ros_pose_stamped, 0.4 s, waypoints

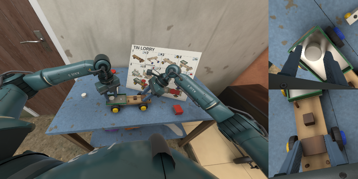R 466 39 68, -19 59 -79, 95 30 -1, 42. L 410 218 79, 0 0 -100, 80 -60 0, 41. Base. Head 13 44. Camera 109 18 465, 70 16 -69, 22 -98 0
right_pose: {position: {x: 0.4662, y: 0.0388, z: 0.0683}, orientation: {x: -0.561, y: -0.761, z: -0.189, w: 0.265}}
right_gripper: {position: 0.0415}
left_pose: {position: {x: 0.4098, y: 0.2177, z: 0.0788}, orientation: {x: 0.894, y: 0.448, z: -0.001, w: 0.002}}
left_gripper: {position: 0.0407}
base: {forward: 0.0000, left: 0.0000, turn_left: 0.000}
head: {pan: 0.221, tilt: 0.767}

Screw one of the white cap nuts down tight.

right_pose: {position: {x: 0.4663, y: 0.0389, z: 0.0684}, orientation: {x: -0.562, y: -0.761, z: -0.189, w: 0.264}}
right_gripper: {position: 0.0366}
left_pose: {position: {x: 0.4097, y: 0.2178, z: 0.0786}, orientation: {x: 0.682, y: 0.731, z: 0.000, w: 0.002}}
left_gripper: {position: 0.0257}
head: {pan: 0.219, tilt: 0.767}
